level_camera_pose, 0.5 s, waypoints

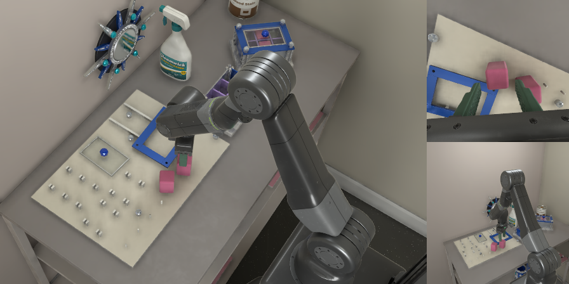R 22 1341 845, 0 100 0, -8 0 -100, 55. Base. Camera 1445, 6 83 55, 100 -8 0
R505835461500600500492500400055 B500500500

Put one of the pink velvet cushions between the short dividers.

R506841462500600500492500400055
